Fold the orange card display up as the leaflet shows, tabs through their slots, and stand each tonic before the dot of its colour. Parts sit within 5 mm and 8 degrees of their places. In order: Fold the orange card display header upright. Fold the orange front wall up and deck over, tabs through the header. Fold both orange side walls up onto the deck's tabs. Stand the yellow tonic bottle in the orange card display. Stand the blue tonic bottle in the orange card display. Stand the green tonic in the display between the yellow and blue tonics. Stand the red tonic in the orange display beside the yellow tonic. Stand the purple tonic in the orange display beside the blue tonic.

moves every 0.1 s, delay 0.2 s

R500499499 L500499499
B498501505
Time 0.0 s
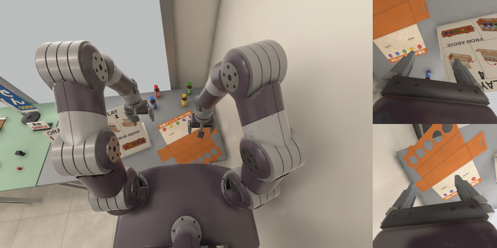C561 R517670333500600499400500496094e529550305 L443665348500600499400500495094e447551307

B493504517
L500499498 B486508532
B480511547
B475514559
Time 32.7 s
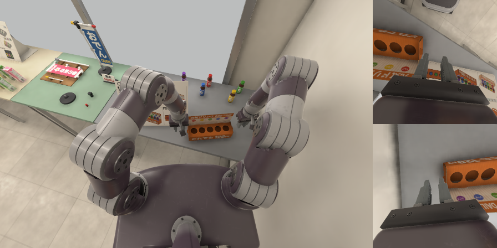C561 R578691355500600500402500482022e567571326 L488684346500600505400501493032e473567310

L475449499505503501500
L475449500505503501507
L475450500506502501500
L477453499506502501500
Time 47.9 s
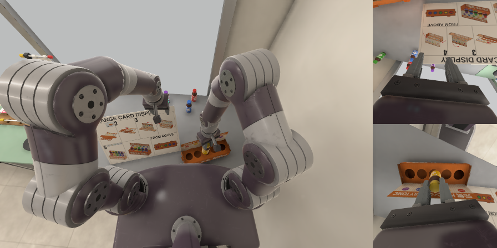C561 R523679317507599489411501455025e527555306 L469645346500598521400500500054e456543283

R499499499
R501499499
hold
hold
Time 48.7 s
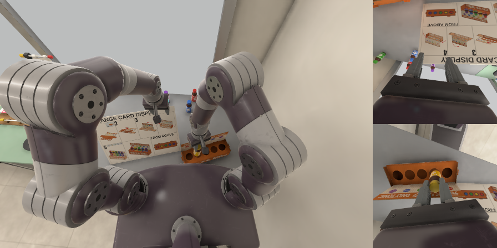C561 R515680315505599487409500459025e522556306 L469645346501598521400501500054e456543283

R500526500
R500535500
R500529500
R500516499501500501513
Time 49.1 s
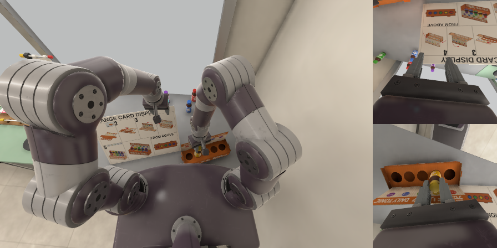C561 R516687315506599487409500459025e519562310 L469645346501598521400501500054e456543283

R500507499
R500503499500500500500
hold
hold
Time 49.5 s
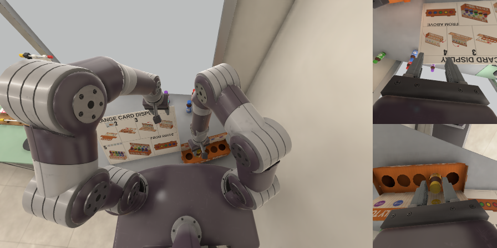C561 R516696315506599488409500459038e517570315 L469645346501598521400501500054e456543283

hold
R500485500500500500503
R499470502501501500505
R500460501502501500500
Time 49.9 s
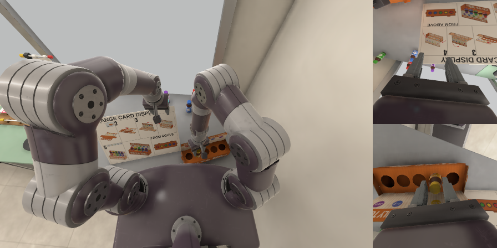C561 R516696315506599487409500459039e517568314 L469645346501598521400501500054e456543283

R500456501502501501503
R499460510503502501500
R497470522504502501500
R495483535504502501500
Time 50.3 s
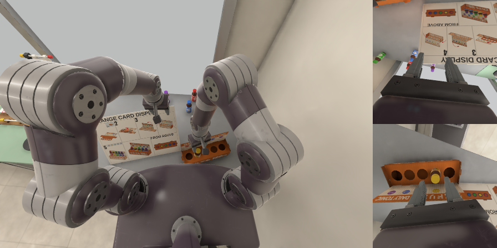C561 R515682317505599490408500460046e522557306 L469645346501598521400501500054e456543283

R494493546504502501505
R494498551504502501500
R494499552504502502500
R493499552505502502500
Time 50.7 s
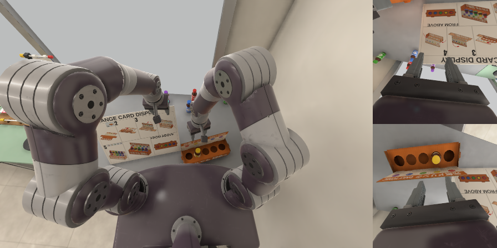C561 R513673331502600496407501463051e525553306 L469645346501598521400501500054e456543283

R493500551505502501503
R493503550505502501500
R493506550505502502500
R494511550505502502500
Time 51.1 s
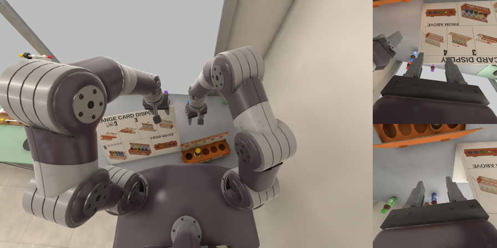C561 R510674356500600501406500466054e525561318 L469645346501598521400501500054e456543283

R494515549505501501500
R493517548505501501500
R493516548505502502500
R494516548505502502500
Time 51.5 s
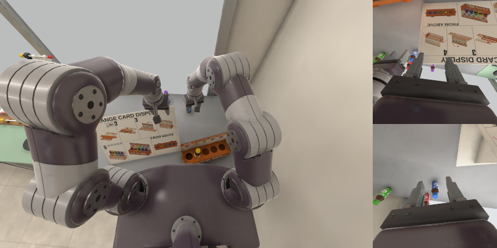C561 R507678375498600506405500468054e524570326 L469645346501598521400501500054e456543283

R494515545505502501500
R496510528
hold
R500499500
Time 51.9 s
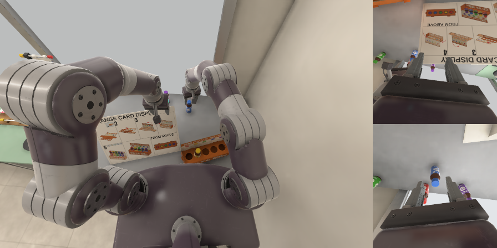C561 R504686395497599512404500471054e523586335 L469645346501598521400501500054e456543282

hold
R500502500501500501496
R499517503
R498531505500499500494
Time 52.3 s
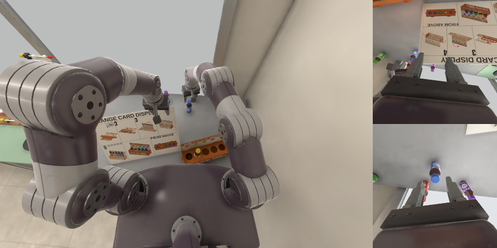C561 R504686398497599513404500471054e523588336 L469645346501598521400501500054e456543282

R498526504
R499513501501500500500
R500504499
hold
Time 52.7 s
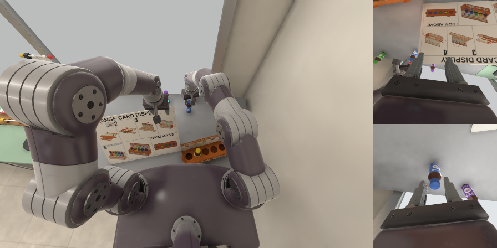C561 R503697399496599513404500471044e522598338 L469645346501598521400501500054e456543282

hold
R500499500500500500490
hold
hold
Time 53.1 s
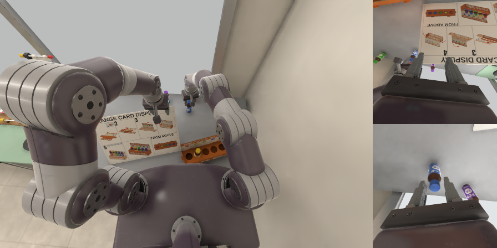C561 R503697400496599514404500471042e522598339 L469645346501598521400501500054e456543283

hold
R501499498500500500478
hold
hold
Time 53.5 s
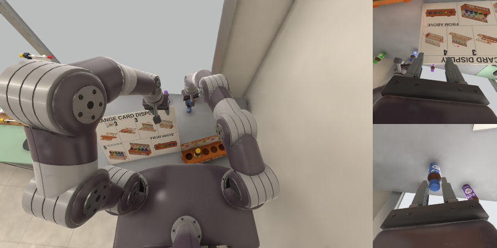C561 R503697400496599514404500471025e522598339 L469645346501598521400501500054e456543282

hold
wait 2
R500496499
R501490498
R505477490
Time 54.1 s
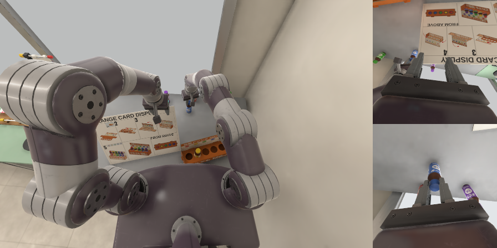C561 R503697399496599514404500471025e522598339 L469645346501598521400501500054e456543282

R509466480500501500500
R512459472500502500500
R515458468500503500500
R516458467
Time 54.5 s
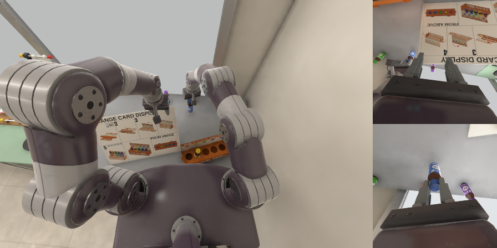C561 R506685392496599514404500472025e524582333 L469645346501598521400501500054e456543282

R516459467499502500500
R515459467499503500500
R515459467
R515459467499502500500
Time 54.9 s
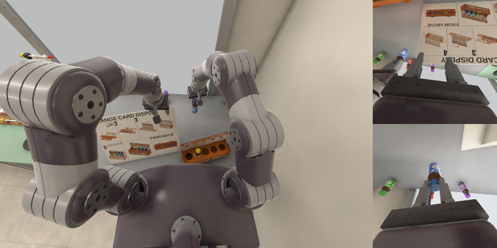C561 R513668379496599515403500476025e529563321 L469645346501598521400501500054e456543283

R516462465499503500500
R518470462
R520480458499502499500
R521490455499503499500
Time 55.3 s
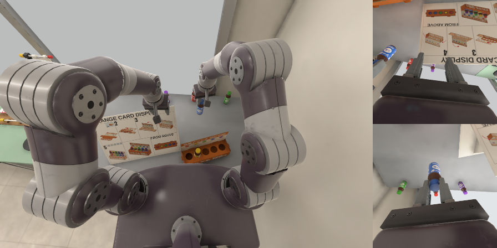C561 R519654367496599515402500479025e533552310 L469645346501598521400501500054e456543283

R522496452
R523499451499502500500
R523500451500503500500e511487466
R523501451
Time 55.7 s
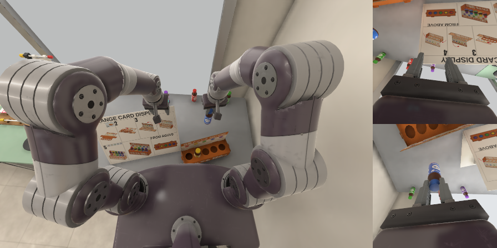C561 R528650348497599515402500482025e539543294 L469645346501598521400501500054e456543283

R522503453499502500500
R517513462499502500500
R511525475499502499500
R506539488499502499500
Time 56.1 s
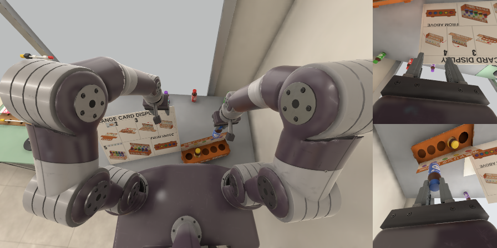C561 R537653329497599515401499485025e543540280 L469646346501598521400501500054e456544284

R501548497499502500500e496523550
R500551501500502500500e496534541 Le500500500
R500548500500502500500
R500529498
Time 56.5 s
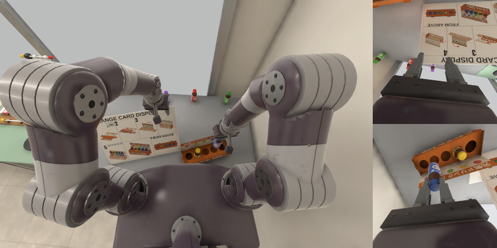C561 R540672324498599514401500488025e542549295 L469645346501598521400501500054e456542283

hold
R500499498
hold
hold
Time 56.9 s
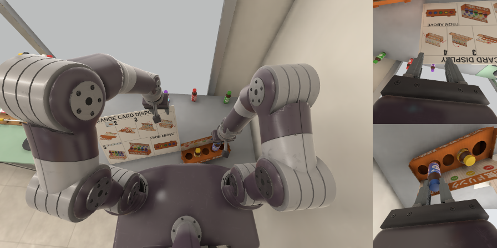C561 R540679324499599514401500489025e542555297 L469644346501598521400501500054e456542284

R497501501500501500500
R495504500
R496507500
R498512499
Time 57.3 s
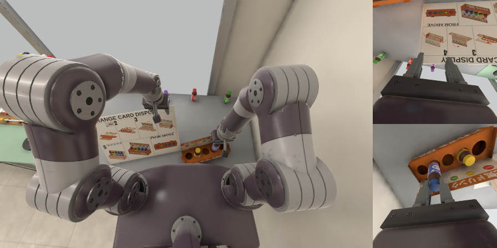C561 R539681324499599514400500490025e541556299 L469644346501598521400501500054e456542283

R499525499
R500535500
R500529500
R500516500501500501513
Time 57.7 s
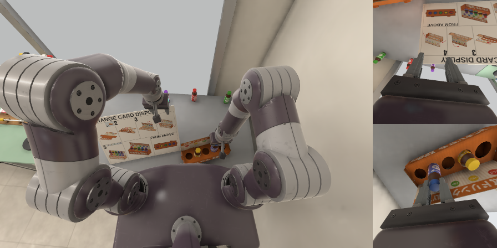C561 R538689324499599514400500490025e540561304 L469644346501598521400501500054e456542284

R500507499
R500503499
hold
hold
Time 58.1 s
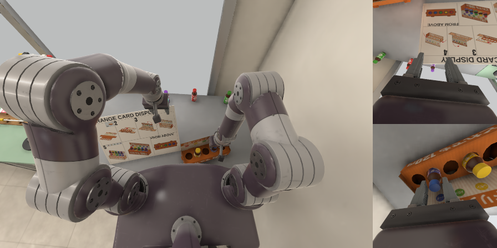C561 R538696324498599515400499490038e540570310 L469644346501598521400501500054e456542283

R500499499
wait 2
R500484497500500500503
R500468496500501500505
R502457499501502500500e503462475 Le500501500
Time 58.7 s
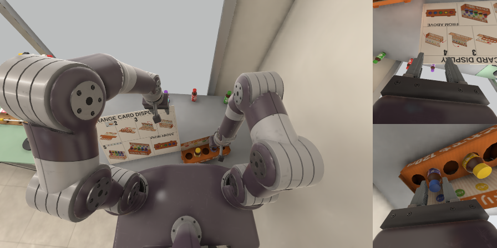C561 R538695324498599514400499490038e540569310 L469644346501598521400501500054e456542283

R504456506503503499503
R509469522504504499500
R514485538503504500500
R518494549503504500500e511502522 Le500501500
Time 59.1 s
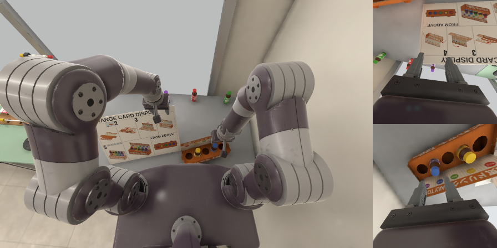C561 R540679326499598518400500494046e541556301 L469644346501598521400501500054e456543284

R520498553504504500505e511506528 Le500501500
R521500554505505500500
R521499554505505500500
R521498553505504499500
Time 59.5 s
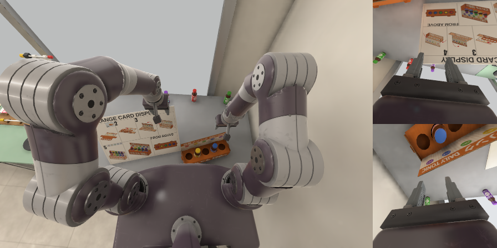C561 R547677347500597522400500500051e545555307 L469645346501598521400501500054e456543283

R521499553505504499503
R520502553504504499500
R520505553504504500500
R520508553505504500500
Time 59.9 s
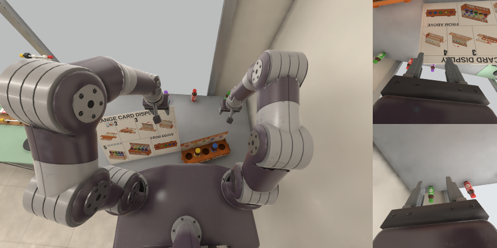C561 R555677370502596528400500506054e550561317 L469645346501598521400501500054e456543283

R519509552505504499500
R519510552505504499500
R519510552505504500500
R518511552504504500500
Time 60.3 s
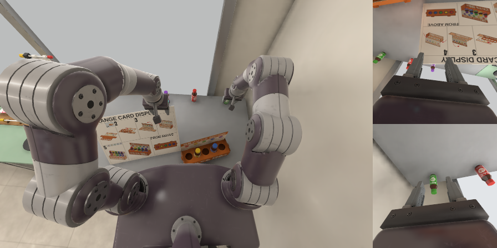C561 R563682393504595532401500512054e554572328 L469645346501598521400501500054e456543283

R517510549504503499500
R511506530
R503501510
hold
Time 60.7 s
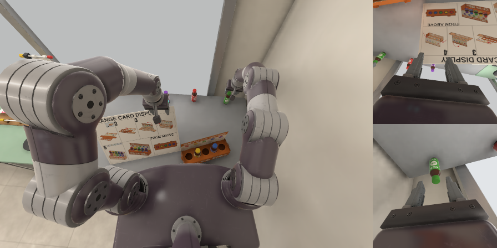C561 R571687415506593536401500516054e558591338 L469645346501598521400501500054e456543282

hold
R499499499501501500500
hold
R500504502500500500497
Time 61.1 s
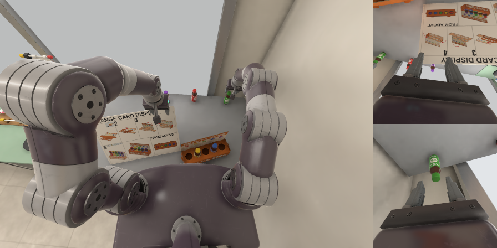C561 R571686415506593537401500516054e558591339 L469645346501598521400501500054e456543283

R500511505500500500497
R499517508
R499519509
R499516507501500500493
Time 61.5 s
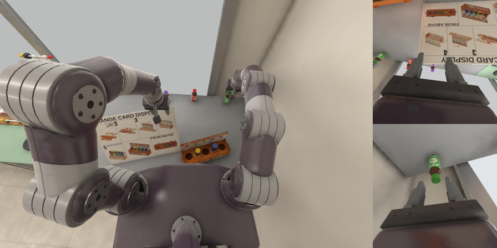C561 R571690417506593537401500517051e558594340 L469645346501598521400501500054e456543283

R500510504
R500504502
hold
hold
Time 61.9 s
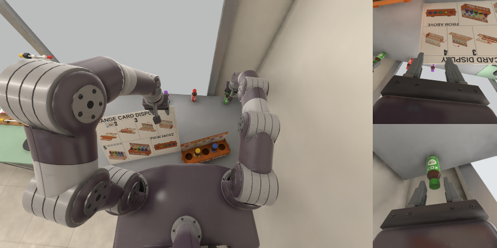C561 R571697420506593537401499517044e558603342 L469645346501598521400501500054e456543282

R499499499500500500490
hold
R500499499
R500499499500500500478
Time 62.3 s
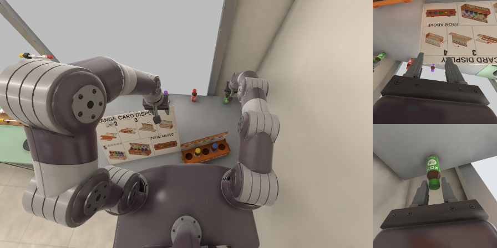C561 R571697420506593537401499517034e558604342 L469645346501598521400501500054e456543282

hold
hold
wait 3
R500495498
R499490496500499500500
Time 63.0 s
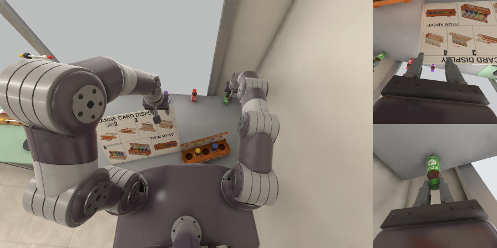C561 R571697420506593537401499517025e558604342 L469645346501598521400501500054e456543282

R494478488500495500500
R488469477500491499500
R484464467500487499500
R482464461500485500500
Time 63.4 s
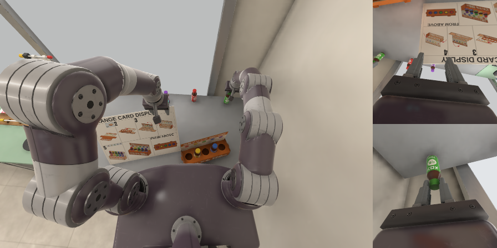C561 R569691417504592538401499512025e558598340 L469645346500598521400500500054e456543282

R481464460499484500500
R481465461499484500500
R481466461499483500500
R482466460499483500500
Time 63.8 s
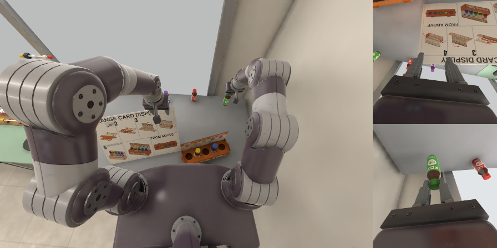C561 R561675399496592538401500488025e555573328 L469645346501598521400501500054e456543283

R482465459500483500500
R481465459500484500500
R480470458499484500500
R479477456499483500500
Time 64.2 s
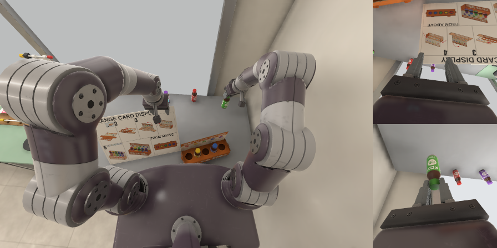C561 R555662384488592537406501467025e554561316 L469645346501598521400501500054e456543283

R477486454499483500500
R476494451500483500500
R476498449500483500500
R476499448499483500500
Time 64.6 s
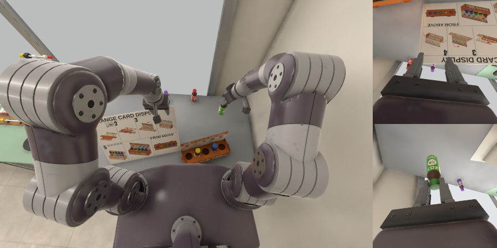C561 R546654366480592532416501446025e551552301 L469645346501598521400501500054e456543283

R475499448499483500500
R475500449499483501500
R476500449499483501500
R477501450500483500500
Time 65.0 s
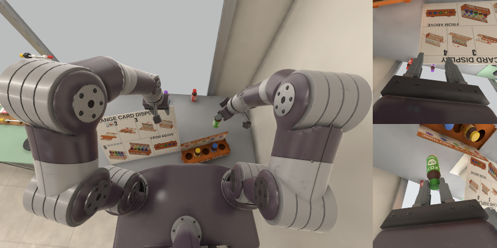C561 R536654345473592527432501427025e547548286 L469645346501598521400501500054e456543283

R479506455500484500500
R482515463499484500500
R488529477499485500500e500510525
R494542490500487500500e501521543
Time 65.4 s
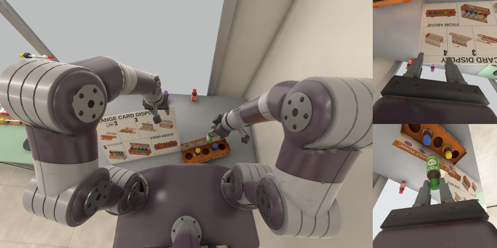C561 R527656325467592520451501413025e546543277 L469645346501598521400501500054e456543283

R499550498500488500500e502535541 Le500497503
R501549500500489500500e502541531 Le501494504
R501530499
R501510498500498499500
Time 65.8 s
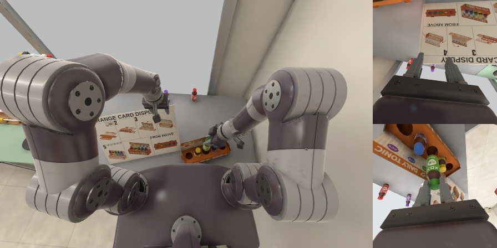C561 R525676320463592511471500404025e546556294 L469643346501598521400501500054e456541283

R500499498
hold
hold
hold
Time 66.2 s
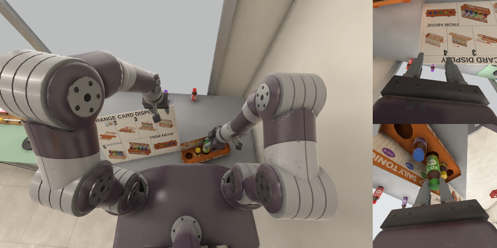C561 R525678320464593510473500404025e546557296 L469643346501598521400501500054e456541284

R500499501
hold
hold
hold
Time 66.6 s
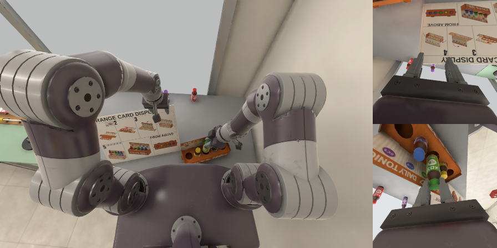C561 R525678321464593510473500404025e546557296 L469643346501598521400501500054e456541284

R499501497 Le501493506
R498504495501499500500
R499508497
R500513498
R500524500
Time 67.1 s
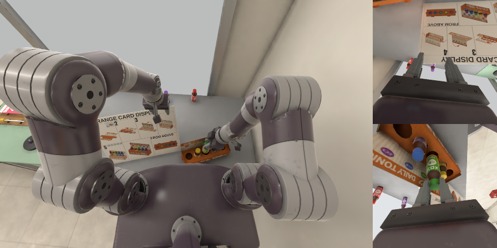C561 R524682320464593511473501404025e545562296 L469645346501598521400501500054e457541285

R500535500
R500529500
R500516499500500500513
R500506499
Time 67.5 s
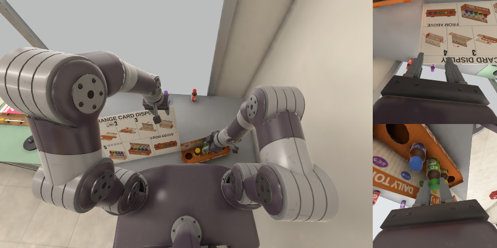C561 R524693320464593510474500404025e546573299 L469645346501598521400501500054e457541285

R500502499
hold
hold
R500501500
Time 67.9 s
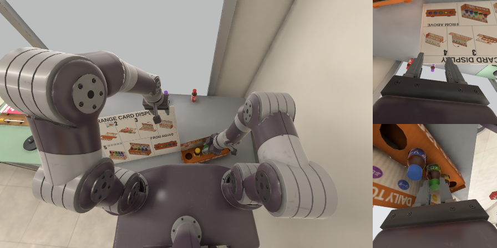C561 R525696320463593510474500403025e546575300 L469645346501598521400501500054e457541286

hold
hold
hold
hold
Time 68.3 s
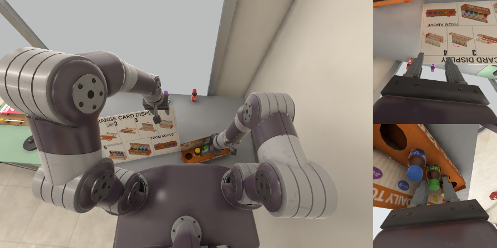C561 R525696320464593510474500404038e546575300 L469645346501598521400501500054e457541285

hold
hold
R500500498
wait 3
R505485498500500500503
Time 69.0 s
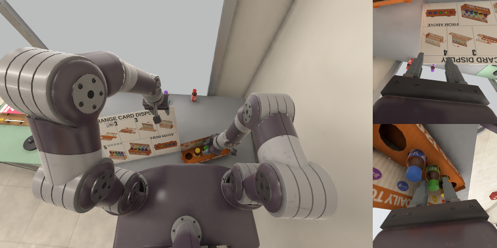C561 R525697319464593510474500404038e546575299 L469645346501598521400501500054e457541285

R509469497500501500505
R508458498500504500500e504460489 Le500501500
R503454501500507500500e500457488 Le500502499
R499462514500508500500
